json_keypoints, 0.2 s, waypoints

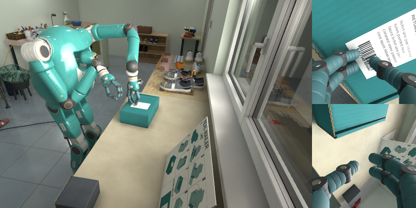R 399 -125 945, 69 -36 -63, 71 13 69, 14, tips 0 -16 146, 12 15 147, -12 15 147. L 464 -13 864, 9 -4 -99, 87 -49 10, 14, tips 0 16 145, 12 -15 146, -12 -15 147. Base. Camera 843 -1039 1476, -19 85 -49, 96 26 6
{"right": {"points": [316.5, -82.1, 1020.6, 386.9, -127.1, 932.9, 410.7, -122.7, 956.1], "thumb": [0.0, -15.7, 145.7], "index": [11.5, 15.1, 147.0], "middle": [-11.5, 14.8, 147.0]}, "left": {"points": [452.5, -8.2, 983.0, 478.6, -21.5, 865.4, 449.1, -4.7, 861.9], "thumb": [0.0, 16.2, 145.5], "index": [11.5, -14.6, 146.1], "middle": [-11.5, -15.4, 146.6]}, "base": [0.0, 0.0, 0.000]}

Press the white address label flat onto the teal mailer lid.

{"right": {"points": [317.1, -82.2, 1019.8, 387.4, -127.2, 931.9, 411.2, -122.8, 955.2], "thumb": [0.0, -16.4, 145.5], "index": [11.5, 14.9, 147.0], "middle": [-11.5, 14.5, 146.5]}, "left": {"points": [453.7, -8.7, 979.1, 479.3, -22.0, 861.4, 450.0, -5.4, 858.0], "thumb": [0.0, 16.4, 145.4], "index": [11.5, -14.9, 146.6], "middle": [-11.5, -15.4, 146.9]}}
